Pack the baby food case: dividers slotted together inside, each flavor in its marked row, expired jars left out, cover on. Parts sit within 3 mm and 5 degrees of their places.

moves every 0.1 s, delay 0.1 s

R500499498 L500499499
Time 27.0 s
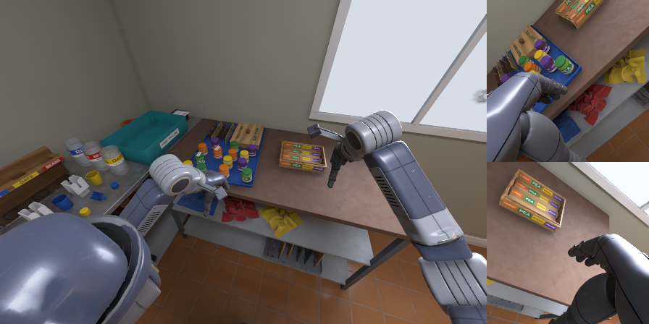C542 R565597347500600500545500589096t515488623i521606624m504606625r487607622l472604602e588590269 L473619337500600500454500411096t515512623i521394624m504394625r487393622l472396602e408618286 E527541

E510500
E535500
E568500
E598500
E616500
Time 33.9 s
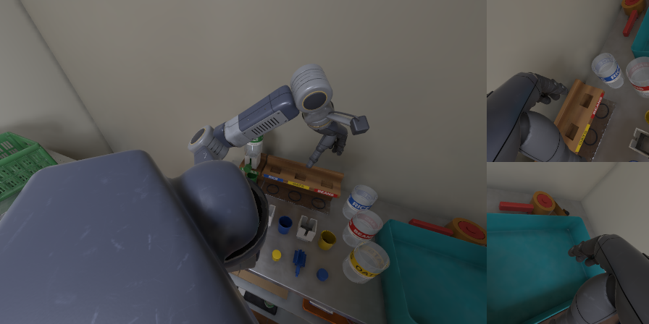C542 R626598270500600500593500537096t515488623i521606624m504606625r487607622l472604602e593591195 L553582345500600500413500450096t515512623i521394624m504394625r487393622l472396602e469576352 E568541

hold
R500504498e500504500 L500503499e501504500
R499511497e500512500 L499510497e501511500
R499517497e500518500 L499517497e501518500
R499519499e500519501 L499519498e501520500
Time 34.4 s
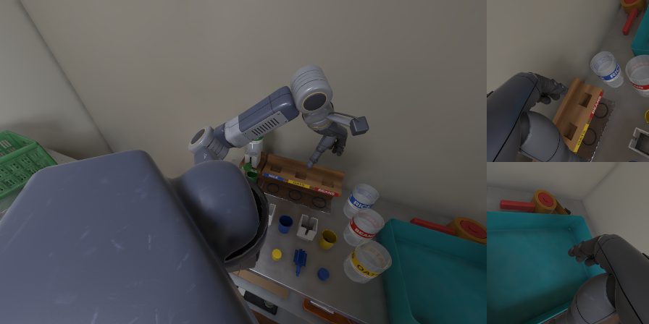C542 R626598269500600500593500537096t515488623i521606624m504606625r487607622l472604602e592590195 L553582345500600500413500450096t515512623i521394624m504394625r487393622l472396602e469575352 E568541

R500516499e501517501 L499516499e502517501
R499509499 L499509499
hold
hold
hold
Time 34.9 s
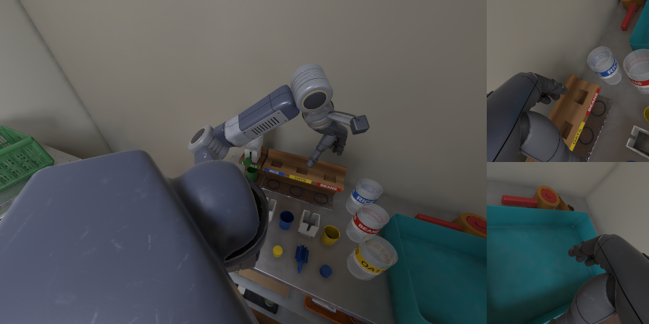C542 R626598270500600500593500537096t515488623i521606624m504606625r487607622l472604602e592590195 L553582345500600500413500450096t515512623i521394624m504394625r487393622l472396602e469576351 E568541

hold
hold
R500500499 E494500
E478501
E454502
E427504
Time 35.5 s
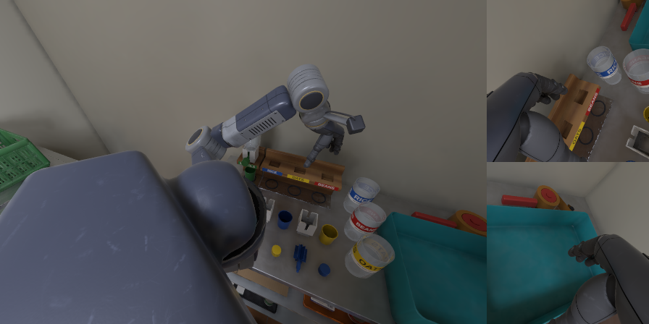C542 R625598273500600500592500540096t515488623i521606624m504606625r487607622l472604602e593591198 L550582347500600500415500448096t515512623i521394624m504394625r487393622l472396602e466576351 E566541

E401505
E378506
E358507
E343508
E333508
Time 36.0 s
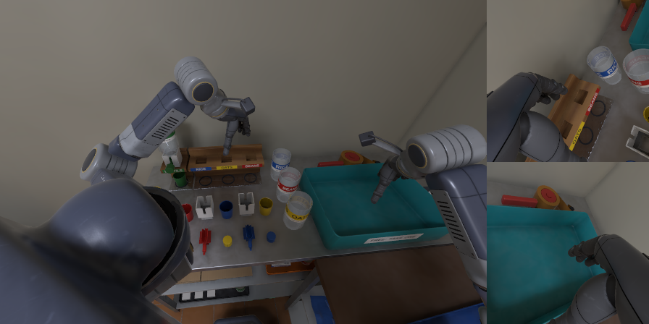C543 R582597335500600500558500582096t515488623i521606624m504606625r487607622l472604602e594590254 L479581359500600500454500411096t515512623i521394624m504394625r487393622l472396602e405575318 E535543

E328509
E329509
L501499499 E336508
E348507
E364506
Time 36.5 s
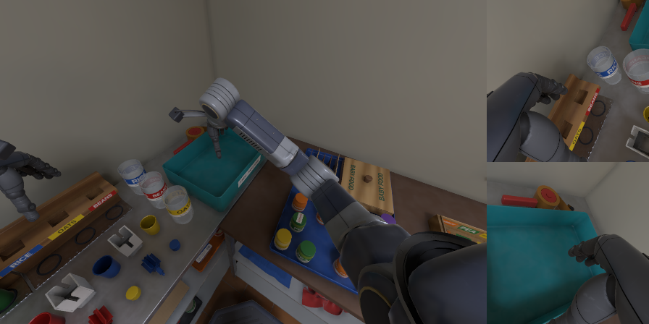C546 R460596363500600500469500595096t515488623i521606624m504606625r487607622l472604602e532589324 L379580295500600500544500410096t515512623i521394624m504394625r487393622l472396602e367574211 E482545

E386506
E411505
E439503
E466502
hold
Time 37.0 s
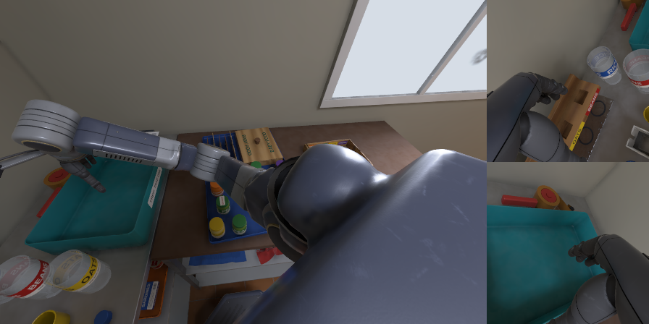C548 R389596319500600500421500561096t515488623i521606624m504606625r487607622l472604602e470588329 L361580218500600500587500451096t515512623i521394624m504394625r487393622l472396602e399574143 E447547

hold
hold
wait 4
Rr500497501
Ri501500500m501500500r500476499l501488505
Ri502500500m502500500r501442481l505457504
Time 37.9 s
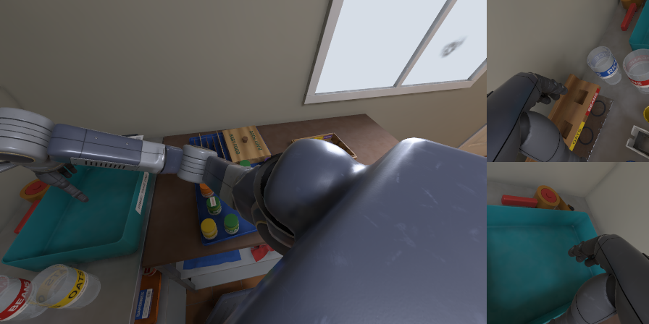C548 R384596314500600500417500556096t515488623i521606624m504606625r487604622l472604603e465588327 L362580211500600500590500456096t515512623i521394624m504394625r487393622l472396602e404574138 E444547

Ri502500500r502441455l507438480
Rr503465451l505452456
Rl502481460
Rl501499477
Rl501500495
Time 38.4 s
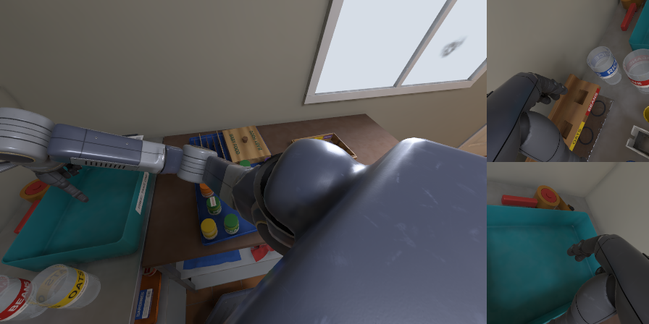C548 R384596314500600500417500556096t515488623i523606624m506606625r490540571l478538565e465588327 L362580211500600500590500456096t515512623i521394624m504394625r487393622l472396602e404574138 E444547

R504500502t500505501i500491501m500494500r500501496l500501496
R509502508501498500500t500512501i500485501m500488500
R515506516501496500500t500512501i501487500m500488500
R523510526502494499500t500513500i501489500m500488500r500500499
R529512533503492499500t500512500i500488500m500488500
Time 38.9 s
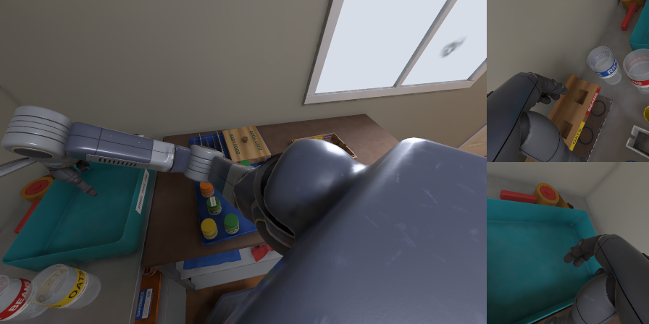C548 R389598319501600501415500553077t515500624i524590625m506594625r490541567l478540560e469591330 L362580211500600500590500456096t515512623i521394624m504394625r487393622l472396602e404574138 E444547

R532513536503491499500t500513500i500488500m500488500
R534514537503491499500t500512500i500488500m500488500e539516514
R534514538504490499500t500511500i500488500m501488500e540514512
R533514537504490499500t500510500i500488500m501488500e539514508
R533514537504491499500t500509500i500488500m500488500e538514503
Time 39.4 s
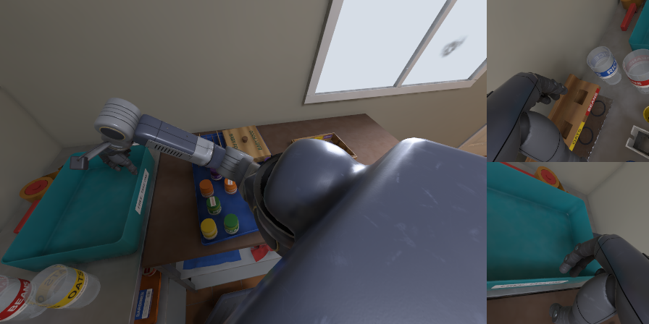C548 R406605339502600509407498537039t515519624i524571625m506574625r490540566l478540560e489600337 L362579211500600500590500456096t515512623i521394624m504394625r487393622l472396602e403574138 E444547

R533514537504491499500t500510500i500494500m500488500e537513500
R534514537504491499500t500510500i500495500m500494500e535512499
R534514537504491500500t500501499m500499499e533511497
R533514538504491500500t501512496i499492498m499493497r500500498l501500499
R533514538504490500500t500503500i500499500m500498500r500500499l501500500
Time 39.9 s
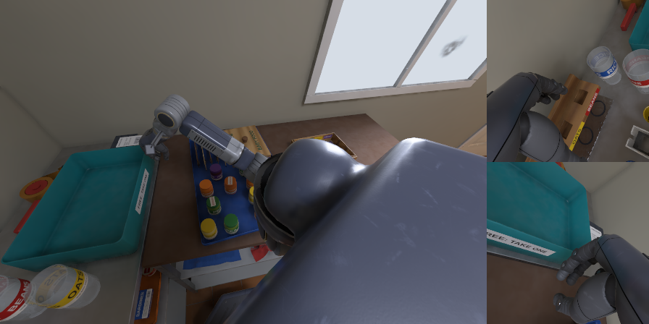C548 R424613360500599516402497520016t515530624i524560626m506562625r490540566l478540560e509607337 L362579211500600500590500456096t515512623i521394624m504394625r487393622l472396602e403574138 E444547

R533514537504490500500t501510498i499496499m500496499r500500499l500500499
R533514537504491500500t502518493i498492496m500492496r500500497l500500497
R534514537504491500500t499497501i500503500m500501501r500500501l500500501
R534514537504491500500l500500501
R533514537504490500500m500506503e516495501
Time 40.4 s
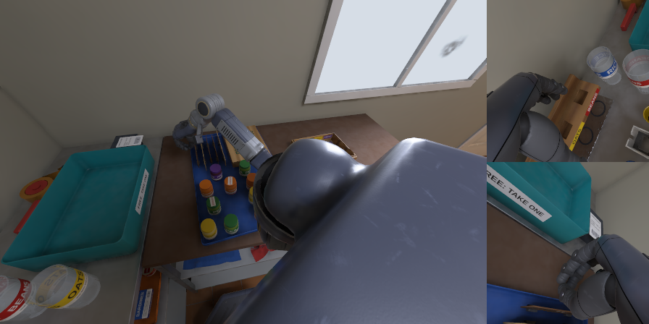C548 R442621381497597523400496502001t516540622i523557624m506557624r490540565l479539559e522611333 L362579211500600500590500456096t515512623i521394624m504394625r487393622l472396602e403574138 E444547

R533513537504490501500l500500501e514493503
R534513537504491501500e510493504
R534514536504491501500e507491506
R533514537504490501500
R531516535504491501500
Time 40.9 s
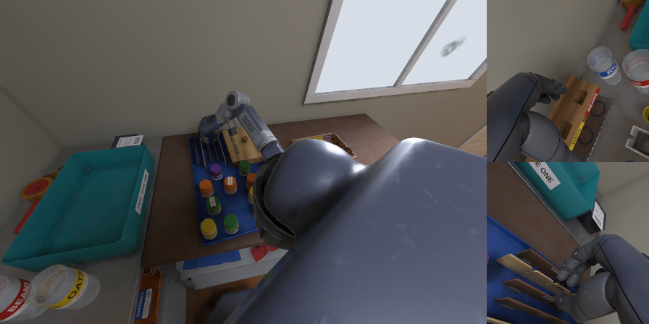C548 R460629402490595528401495484012t515533624i523560625m506560625r490540566l478539560e529607335 L362580211500600500590500456096t515512623i521394624m504394625r487393622l472396602e403574138 E444547

R526523528504493501500
R519528520503495500500
R510524510502497500500
R503516502501499500500
R501508499
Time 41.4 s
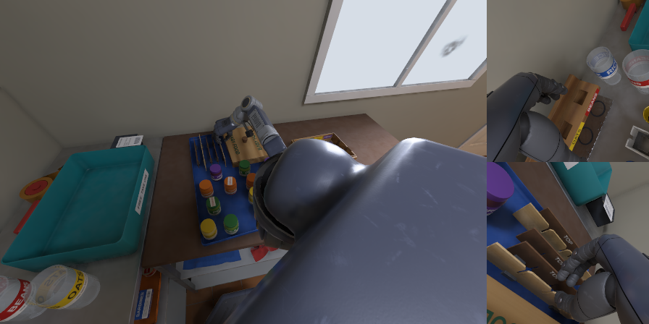C548 R470642414486594531404494474012t515533624i523560625m506560625r490540566l478539560e528603338 L362580211500600500590500456096t515512623i521394624m504394625r487393622l472396602e403574137 E444547

hold
hold
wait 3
R501498498
hold
hold
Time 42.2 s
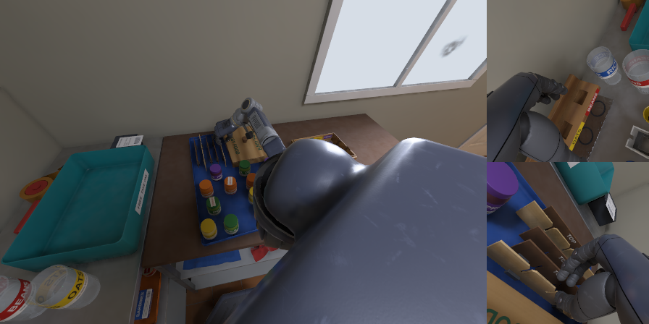C548 R470643414486594532404495474012t515533624i523560625m506560625r490540566l478539560e528604337 L362580211500600500590500456096t515512623i521394624m504394625r487393622l472396602e403574137 E444547

hold
R499506498
R498512496
R498514496
R499513498
R500512499
